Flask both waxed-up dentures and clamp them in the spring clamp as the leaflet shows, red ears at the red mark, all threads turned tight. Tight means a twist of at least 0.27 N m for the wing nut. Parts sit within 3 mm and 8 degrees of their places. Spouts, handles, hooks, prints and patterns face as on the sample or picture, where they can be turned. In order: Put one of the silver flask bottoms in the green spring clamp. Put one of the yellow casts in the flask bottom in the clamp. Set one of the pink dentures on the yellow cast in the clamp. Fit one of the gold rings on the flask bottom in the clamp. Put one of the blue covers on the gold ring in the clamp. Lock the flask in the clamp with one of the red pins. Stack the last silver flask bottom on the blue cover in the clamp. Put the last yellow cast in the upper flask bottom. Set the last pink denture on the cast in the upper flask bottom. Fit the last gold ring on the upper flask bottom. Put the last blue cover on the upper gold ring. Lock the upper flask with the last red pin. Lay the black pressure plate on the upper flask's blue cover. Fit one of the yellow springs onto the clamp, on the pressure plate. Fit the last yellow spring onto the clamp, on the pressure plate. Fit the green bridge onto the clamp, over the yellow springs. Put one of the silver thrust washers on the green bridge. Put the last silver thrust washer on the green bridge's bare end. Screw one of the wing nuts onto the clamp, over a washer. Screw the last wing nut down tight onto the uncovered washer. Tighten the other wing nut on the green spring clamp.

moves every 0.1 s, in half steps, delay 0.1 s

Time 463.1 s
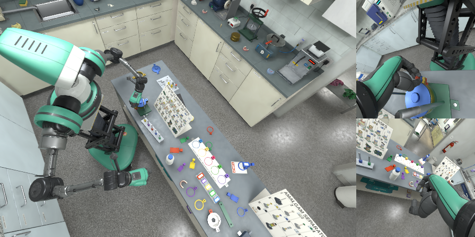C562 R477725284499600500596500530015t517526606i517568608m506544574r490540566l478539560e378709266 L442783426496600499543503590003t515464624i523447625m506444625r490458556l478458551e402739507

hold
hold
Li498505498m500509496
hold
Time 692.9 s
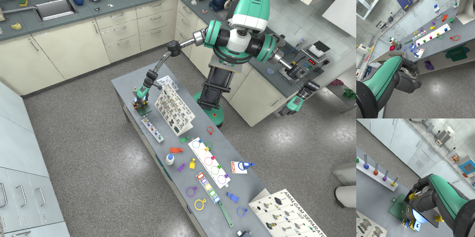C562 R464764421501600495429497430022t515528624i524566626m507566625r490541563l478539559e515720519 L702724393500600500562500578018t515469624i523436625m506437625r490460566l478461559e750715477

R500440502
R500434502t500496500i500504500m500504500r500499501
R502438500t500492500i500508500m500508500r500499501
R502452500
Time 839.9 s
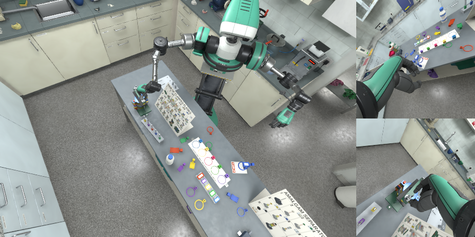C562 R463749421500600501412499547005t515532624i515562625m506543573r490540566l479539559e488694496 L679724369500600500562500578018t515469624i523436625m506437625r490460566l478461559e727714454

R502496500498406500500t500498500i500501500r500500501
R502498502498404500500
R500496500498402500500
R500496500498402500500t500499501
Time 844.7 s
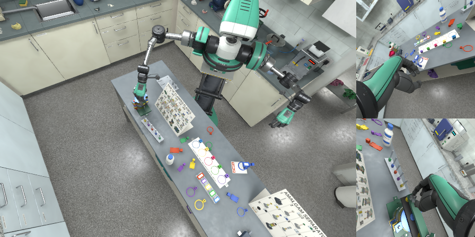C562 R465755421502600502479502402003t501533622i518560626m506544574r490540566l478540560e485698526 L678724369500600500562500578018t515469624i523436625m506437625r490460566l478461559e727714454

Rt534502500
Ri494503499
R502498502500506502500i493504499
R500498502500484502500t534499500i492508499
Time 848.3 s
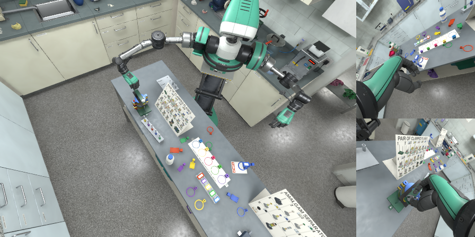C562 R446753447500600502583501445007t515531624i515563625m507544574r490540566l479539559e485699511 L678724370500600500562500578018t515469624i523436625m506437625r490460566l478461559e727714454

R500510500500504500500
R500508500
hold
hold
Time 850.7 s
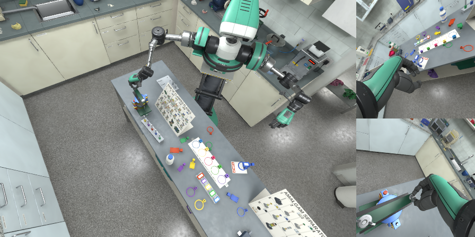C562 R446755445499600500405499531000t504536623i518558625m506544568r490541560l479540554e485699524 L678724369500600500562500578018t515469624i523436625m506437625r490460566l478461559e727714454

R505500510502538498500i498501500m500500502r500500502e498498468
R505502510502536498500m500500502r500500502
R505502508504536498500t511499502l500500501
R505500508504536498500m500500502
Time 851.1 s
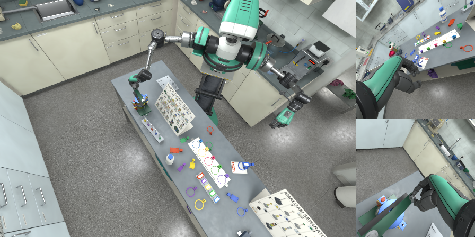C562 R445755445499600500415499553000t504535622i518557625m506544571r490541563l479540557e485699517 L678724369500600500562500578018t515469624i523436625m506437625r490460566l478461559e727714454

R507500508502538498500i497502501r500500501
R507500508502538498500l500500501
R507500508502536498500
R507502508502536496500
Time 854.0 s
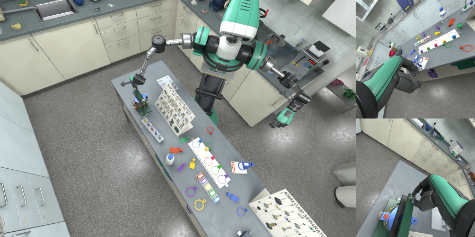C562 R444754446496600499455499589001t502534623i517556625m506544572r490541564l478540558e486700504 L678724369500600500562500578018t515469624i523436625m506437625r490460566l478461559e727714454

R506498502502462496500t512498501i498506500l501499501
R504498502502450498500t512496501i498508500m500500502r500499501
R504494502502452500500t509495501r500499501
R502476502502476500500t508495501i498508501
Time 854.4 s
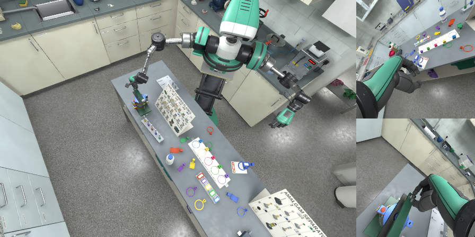C562 R445754446498600500433499574005t509532623i516559624m506544574r490540565l479539559e485700509 L678724369500600500562500578018t515469624i523436625m506437625r490460566l478461559e727714454

R502458504500498500500t507495501i498508501
R504436524500498500500t508491501i499513501
R511430551500482498500t502487500i500514500
R513442581500464498500t498485500i500514500
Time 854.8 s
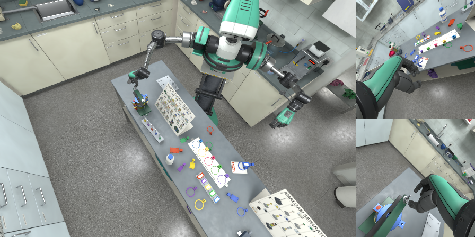C562 R446743451498600500425499566023t518521625i515575626m506544575r490540566l479539559e485698518 L678724369500600500562500578018t515469624i523436625m506437625r490460566l478461559e727714454

R518462599500452498500t497484500i500514500
R519474607500446498500i500510500
R519476605500446498500e549502645
R518478601502448498500i500502500
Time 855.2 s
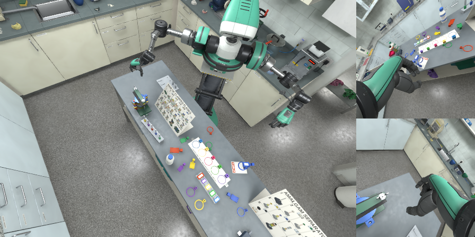C562 R449737469499600500408499539045t515506625i515588626m506544575r490540566l479539559e488696540 L678724370500600500562500578018t515469624i523436625m506437625r490460566l478461559e727714454

R518480595502452498500
R515482583502460498500
R512486567500470498500
R507490547500484498500
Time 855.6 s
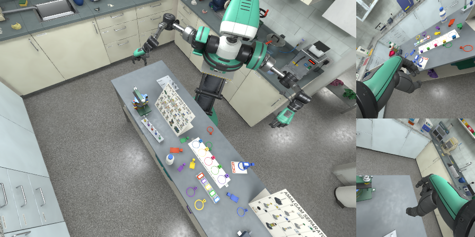C562 R452732489500600501400500506047t515505625i515589626m506544575r490540566l479539559e505698568 L679724370500600500562500578018t515469624i523436625m506437625r490460566l478461559e727714454

R504494528
R503498512
hold
hold
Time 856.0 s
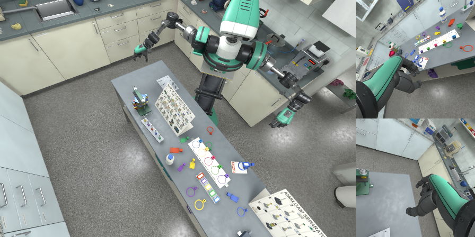C562 R453732493501600501400501504047t515505625i515589626m506544575r490540566l479539559e508698572 L678724370500600500562500578018t515469624i523436625m506437625r490460566l478461559e727714454

hold
hold
hold
hold
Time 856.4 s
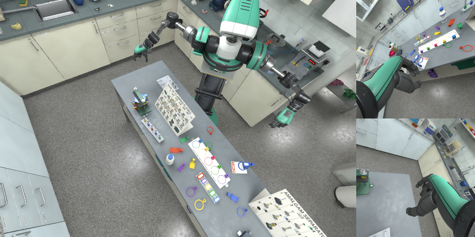C562 R453732493501600501400501504047t515505625i515589626m506544575r490540566l479539559e508698572 L678724370500600500562500578018t515469624i523436625m506437625r490460566l478461559e727714454

hold
hold
hold
hold
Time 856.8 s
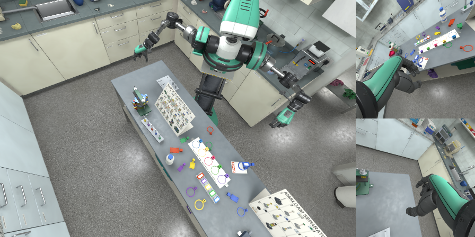C562 R453732493501600501400501504047t515505625i515589626m506544575r490540566l479539559e508698571 L678724370500600500562500578018t515469624i523436625m506437625r490460566l478461559e727714454

done
